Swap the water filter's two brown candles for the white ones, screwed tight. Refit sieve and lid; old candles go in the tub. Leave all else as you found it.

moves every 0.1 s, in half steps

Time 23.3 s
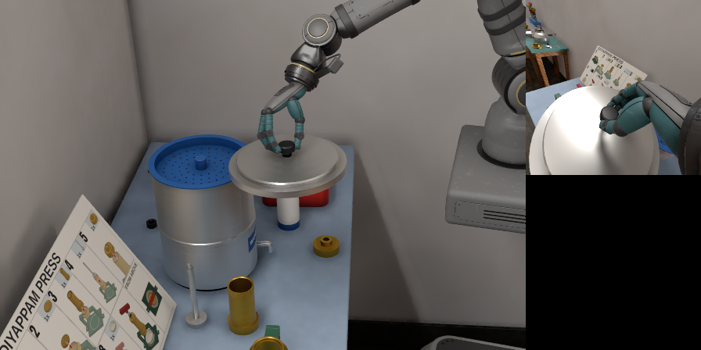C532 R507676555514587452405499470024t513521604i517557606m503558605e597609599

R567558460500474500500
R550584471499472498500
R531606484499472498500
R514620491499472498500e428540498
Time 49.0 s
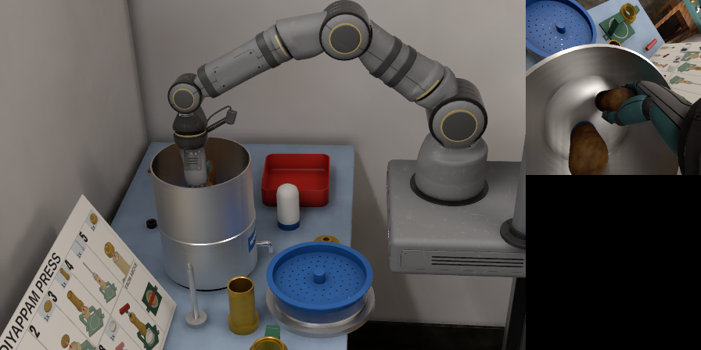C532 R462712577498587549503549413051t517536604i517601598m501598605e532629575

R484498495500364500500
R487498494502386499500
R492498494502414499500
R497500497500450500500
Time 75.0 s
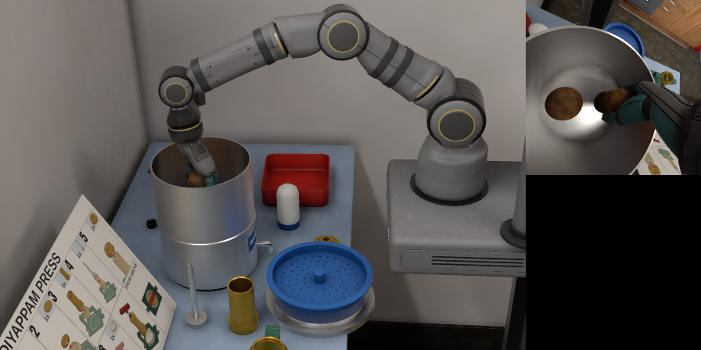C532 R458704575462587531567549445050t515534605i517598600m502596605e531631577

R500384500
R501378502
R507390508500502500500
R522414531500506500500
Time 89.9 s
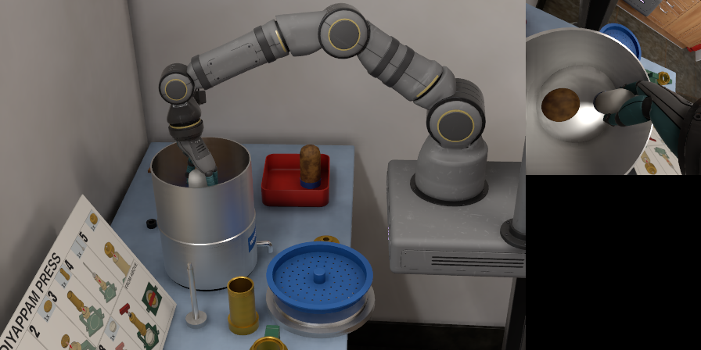C532 R458706574462588529567547443050t512534605i520598600m505596605e531631579

R503530501
R500524500e494506494
R500516500
hold
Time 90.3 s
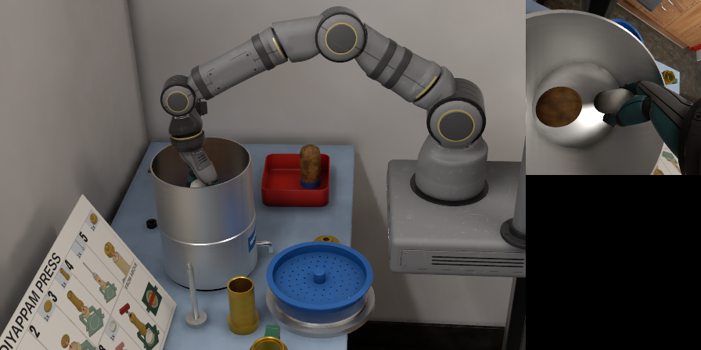C532 R458711574463588529567547443051t512534605i520598600m505597604e530632578

hold
hold
hold
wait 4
R503502501502526499500
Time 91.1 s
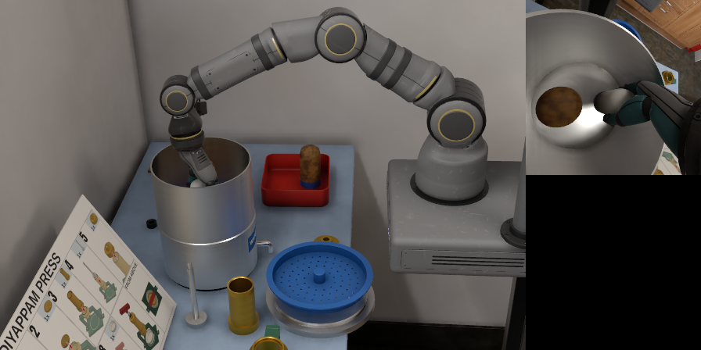C532 R458711574463589528567546442051t512534605i520598600m505596604e530632578

R505502503502554499500
R510502505503590501500
R513502506503616501500
R516502503502634499500
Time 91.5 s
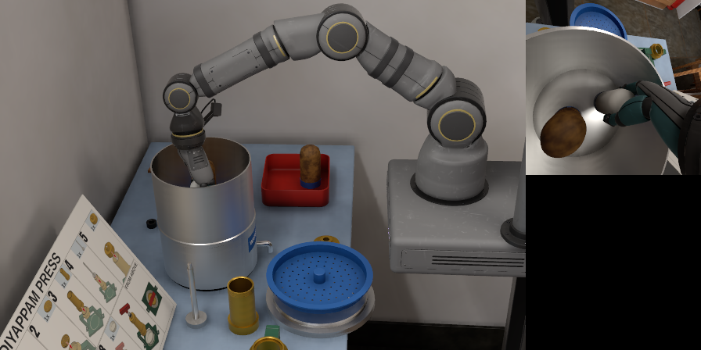C532 R460711576481589543532547418051t512534605i520598600m505597604e531630578

R517502501502640499500
R516502497502640499500
R517502493502640499500
R513502489502640499500
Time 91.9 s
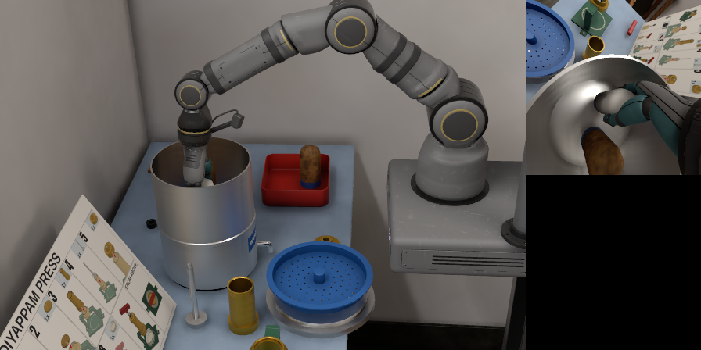C532 R465711576522589541456546423051t511534605i520598600m505596604e535626574

R511502488501640497500
R508502485501640497500
R505502484501640497500
R501502483501640497500e509498443
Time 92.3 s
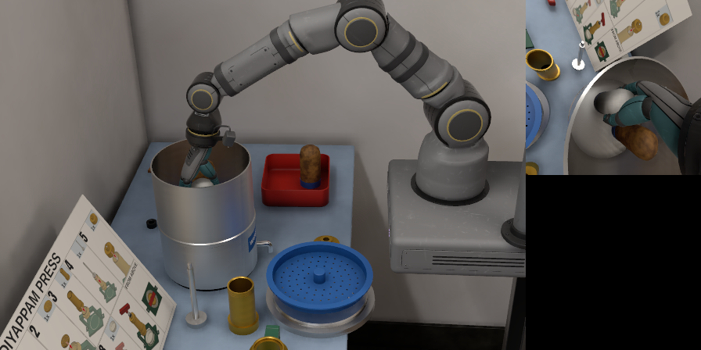C532 R468711572546589509413546485051t511534605i520598601m505597604e538622567

R496502482501640496500
R493502483501640496500
R491502486499640496500
R488502489499638496500
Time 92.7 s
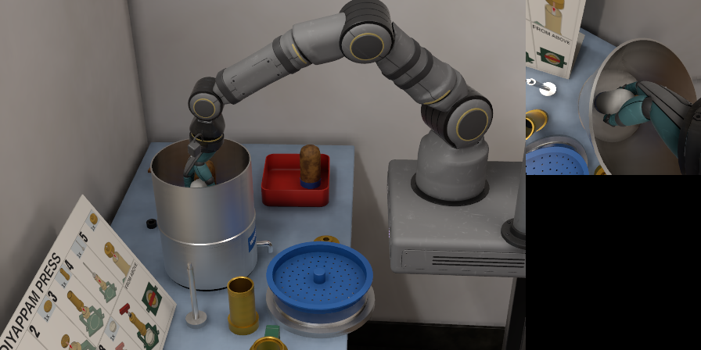C532 R467711568536588470434547559051t511534605i520598600m504597604e539623557

R485502492499638496500
R484502495499640496500
R483500499497640499500
R482498504497640499500
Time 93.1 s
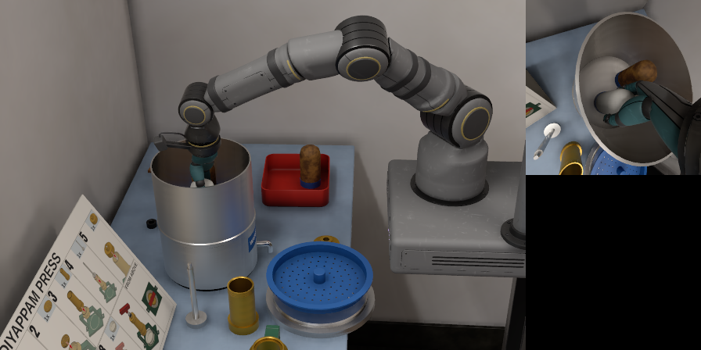C532 R463711565499588453504547588051t511534605i520598600m504597604e536629550

R485494505497636499500
R488494508497614499500
R492494507496586501500
R497494505496550501500
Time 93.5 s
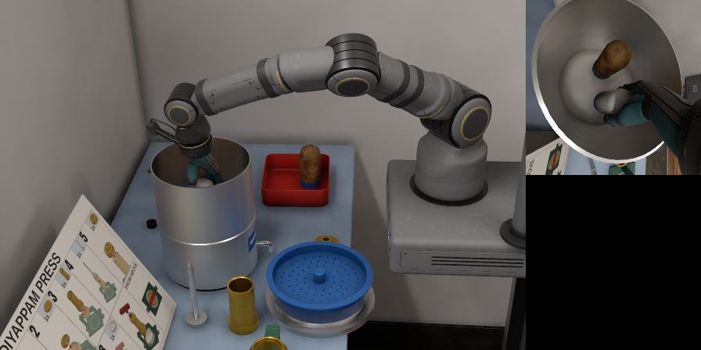C532 R459711567468588466564547561051t511534605i520598600m505597604e533634549

hold
R501494502
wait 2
Rt500497501i500504498m500508498
Rt498479502i502507496m500516493
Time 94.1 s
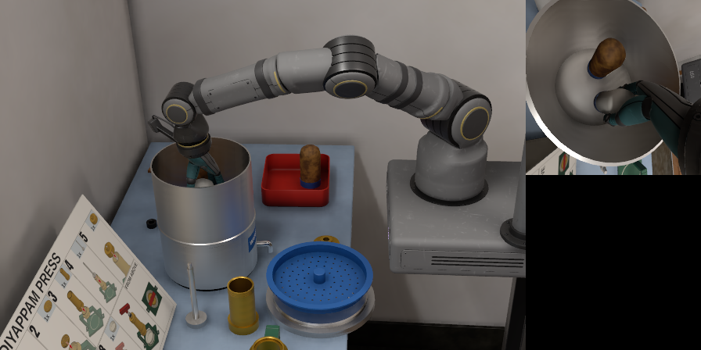C532 R458711567465588468569547555052t511534605i520599600m505598604e532635549

Rt498478502
Rt498479501i502506496m500515491
Rt500496500i501506496m499507497
Rt502509499i500506495m499502499
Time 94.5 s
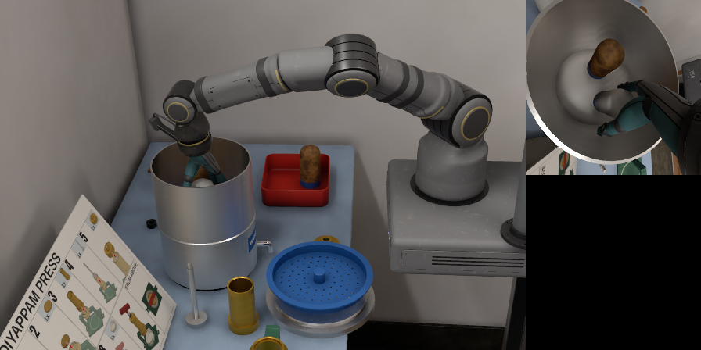C532 R459710567464588468569548555080t509512607i522607595m505616596e532634549

Rt503514499i499505496
Rt502512498m499498501
Rt501506499
Rt500501499
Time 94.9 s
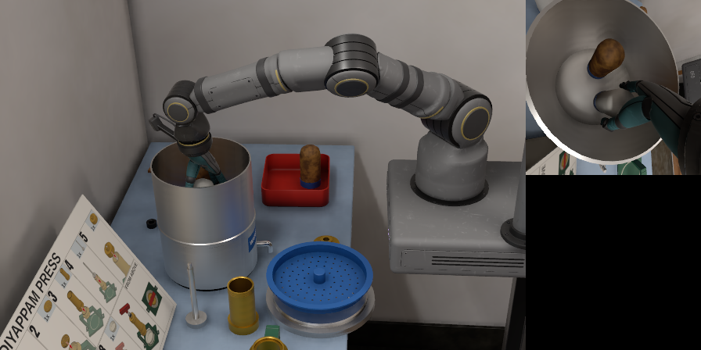C532 R459710567464588468569548555074t512526605i521611592m503615597e532634549

Rt501500500
Rt500499500
Rt500501500
R500500500501496502500
R499502496496476508500
R497502490494448513500e516480499
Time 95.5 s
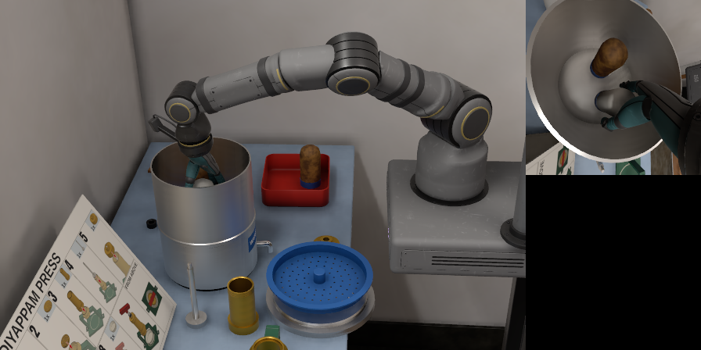C532 R458711566465586464562550560073t512527605i521611592m503615597e533634549

R505502490493412511500e518472505
R513500489496384506500e517470513
R522500495498368501500i500503497e516470522
R525498498500364500500i500505495
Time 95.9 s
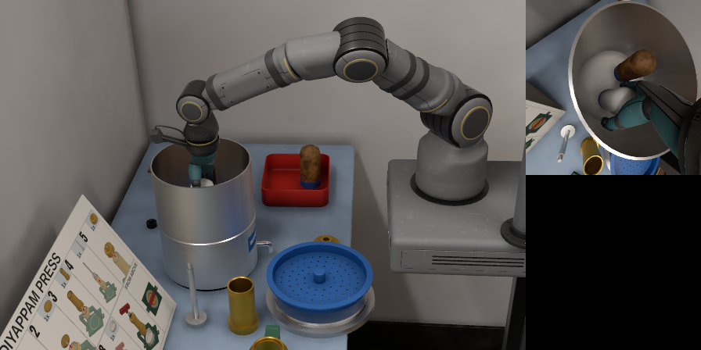C532 R462711564497584446505554584073t512527605i521612591m503615597e536628551

R525498505500362500500
R524498509499362498500i500505495
R522500516499362498500
R517500520499362498500i500500499
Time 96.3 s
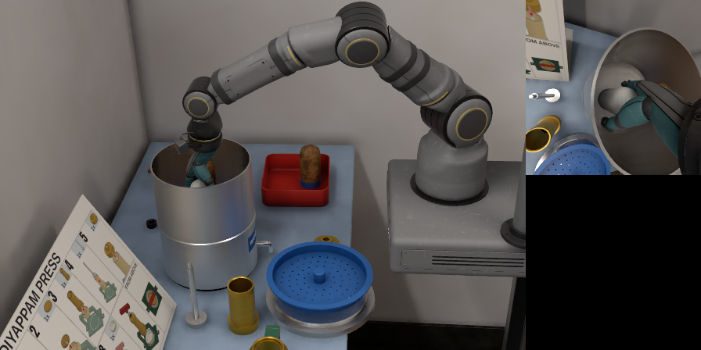C532 R468711566540584464438554557075t512527605i521615588m503615597e537624558

R512500524500362500500i500499501
R508498525500362500500i500498502
R502498527499362498500
R498498526499362498500t500499500i500499500
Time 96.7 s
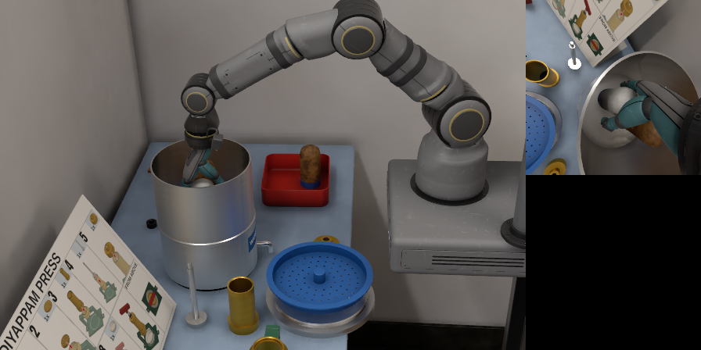C532 R469711572554584509417555487074t512527605i521612590m503615597e536624565

R491500524499362498500
R488500523500362500500
R483500518500362500500e486516521
R480500515499362498500e485518518
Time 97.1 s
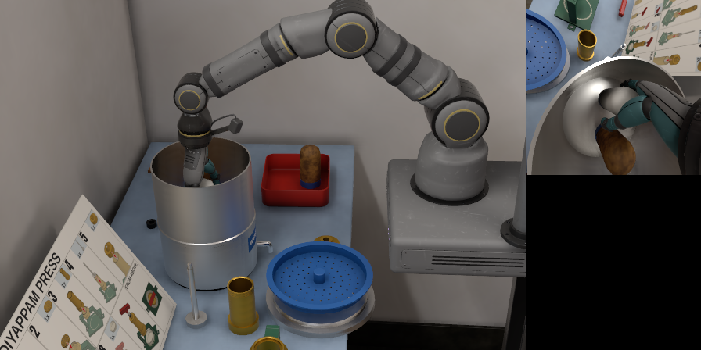C532 R466711577527584548458555428074t512526605i521611590m503615597e534626571

R475500508499362498500t500501499
R474498504500362500500
R477498499500362500500
R479500494499366498500t501503499
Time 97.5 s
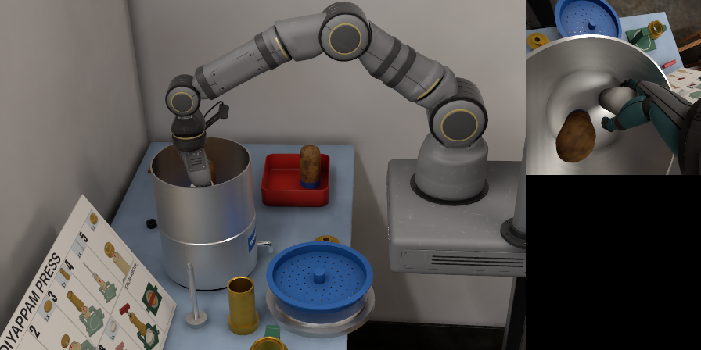C532 R460711577480584551530555422073t512527604i521611590m503615597e532629574

R484500488494386496500t501504499
R489500487489414493500
R497500490491450492500
R499500496
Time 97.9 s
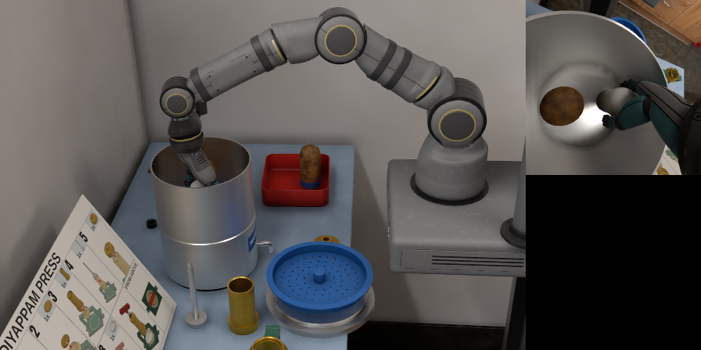C532 R458711575463587532567549444069t513531603i521611590m503615597e530632577

Rt500499500
hold
Rt500499501
Rt501509499i499495505m500492504
Rt503517495i498495505m500484508
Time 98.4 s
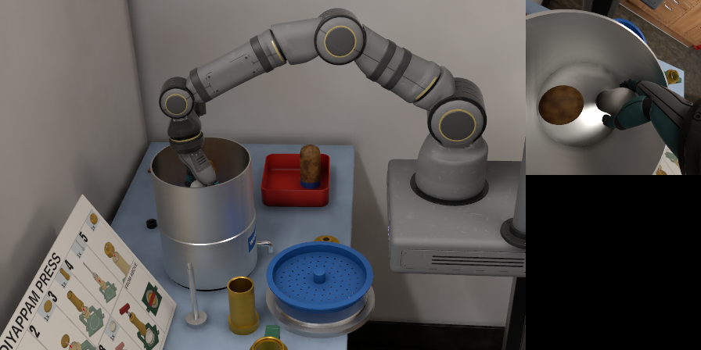C532 R458711575462587532567549445064t514534603i520610592m503611599e529632577

Ri498495505m500484508
Rt502514494i499492505m500486505
Rt502516493i499491505m500488503
Rt501516493i499495503m500486504
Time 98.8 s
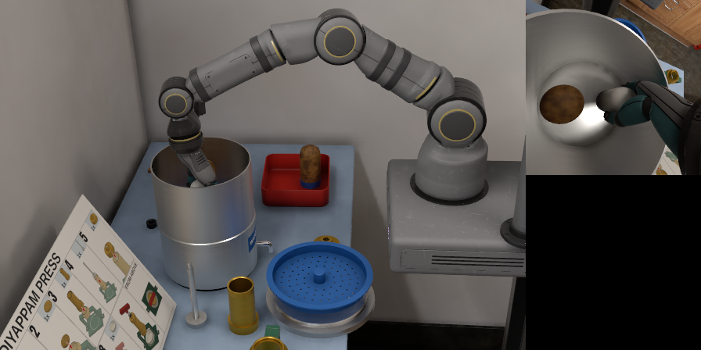C532 R457711575463587532567549445051t515538603i518602598m503601603e529633577

Rt500516493i500499501m501486504
Rt498516492m501487504
Rt497517492i500499501
hold
hold
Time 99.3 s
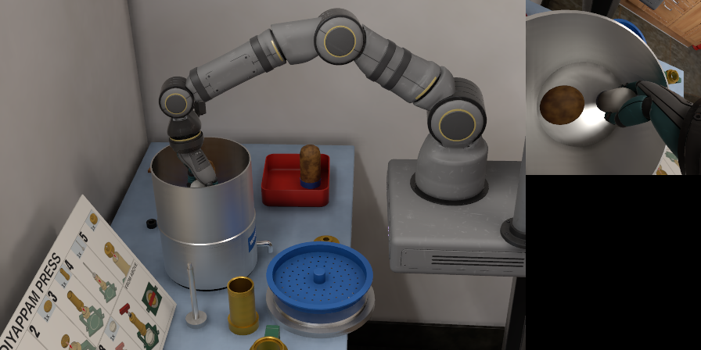C532 R458711575463587532567549444053t512537603i519604597m503601603e529632577

hold
R503500501501524502500
R506500504501554502500
R511500507501590502500
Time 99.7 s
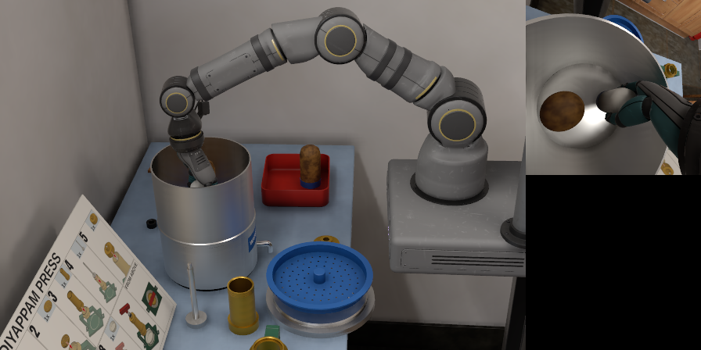C532 R458711576467587537558549435053t511537603i519604597m503601603e530632577

R515500508501618502500
R518500505501634502500
R519500500500638500500
R520500496500638500500
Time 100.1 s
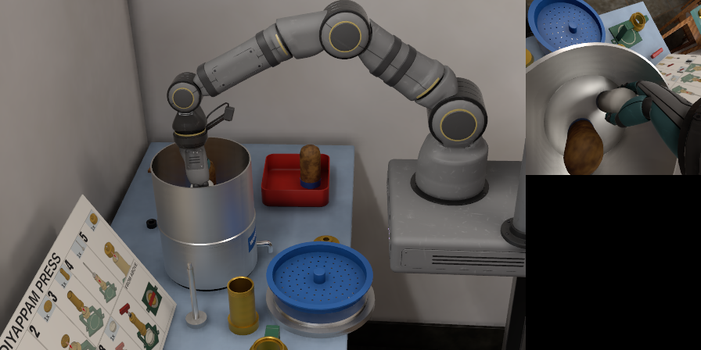C532 R463711577503587549495549413053t511537603i519604597m503601603e532629576

R517500493502640499500
R515500489503640501500e519478462
R512500486503640501500e519480456
R507500483501640502500
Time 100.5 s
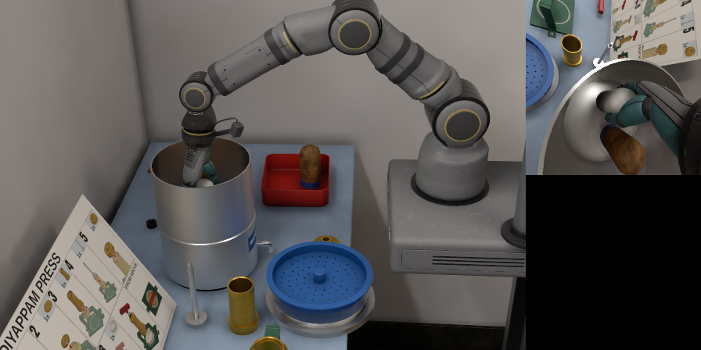C532 R468711575540587529429549450053t510537603i519603597m503601603e536624570

R505500482500640500500
R500500481500640500500
R496500482502640499500
R491500484502640499500
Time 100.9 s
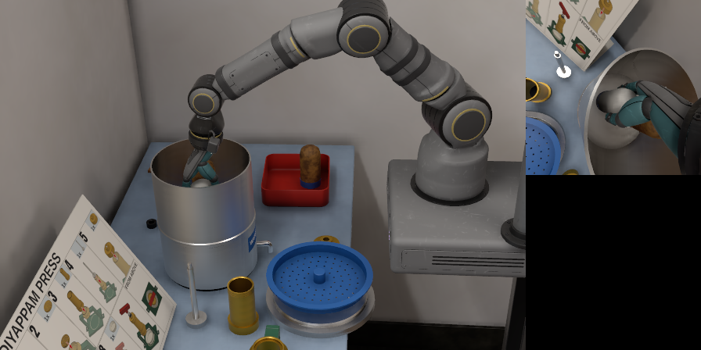C532 R469711569547587487416549524053t510537603i519603597m503601603e539622562

R487500487500640500500
R484500490500638500500
R483500493500638500500
R480500498500638500500
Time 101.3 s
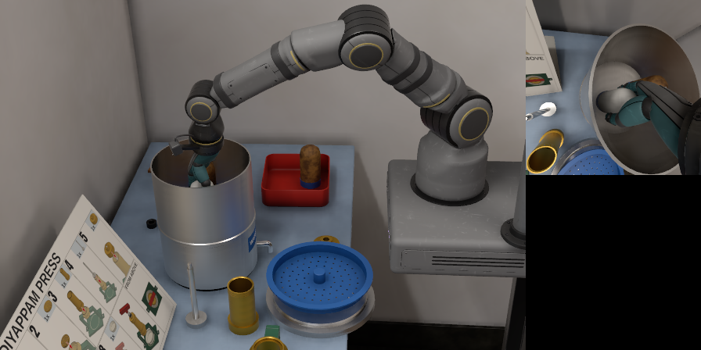C532 R465711565519587455466549580053t510537603i519603597m503601604e538625554

R480500502500638500500e483536461
R481500506500640500500
R482500510500636500500
R487500511498614501500
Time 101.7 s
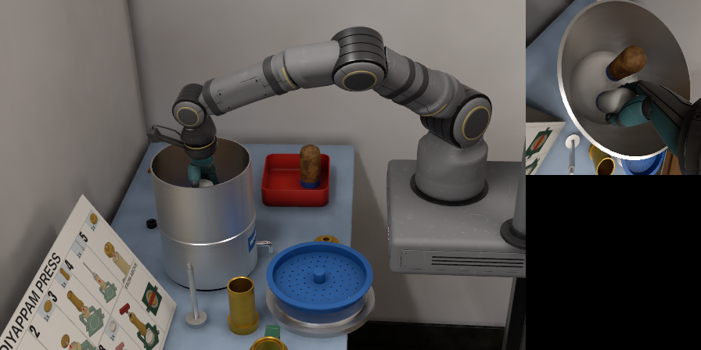C532 R460711565477587457541548578052t510537603i519603597m503601604e535632548

R492500509498586501500
R496500508498550501500
hold
hold
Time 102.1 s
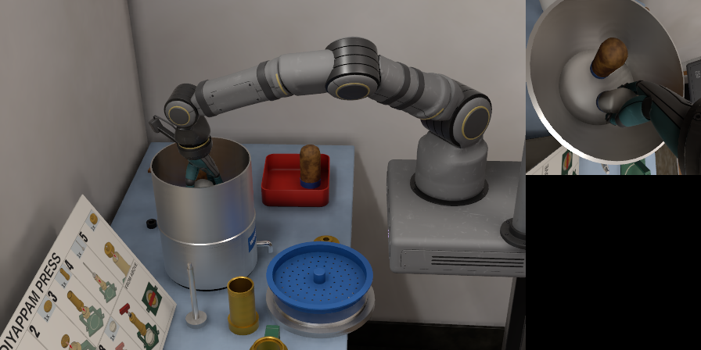C532 R458711567462587469567549556053t510537603i519603597m503601604e533635547

hold
R503500501500500500500t501498501i501506496m500508497
Rt501480503i502507495m500514493
Rt503480502m500515491
